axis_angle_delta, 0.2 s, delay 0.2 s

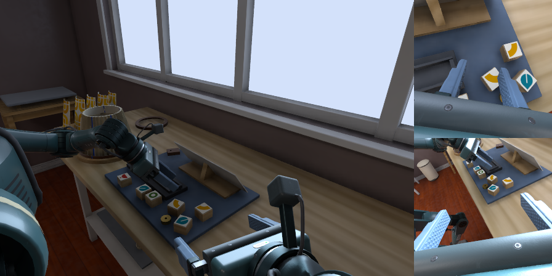R 332 -307 224, 27 88 -40, 95 -31 -2, 110. L 467 13 98, 57 -34 -75, -51 -86 0, 49. Base. Camera 128 -500 502, 62 67 -41, 74 -68 0

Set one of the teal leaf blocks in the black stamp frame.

left position: -1.9 -4.0 -0.2; rotation: -0.01 0.01 -1.00 16.5
base: 0.0 0.0 0.0
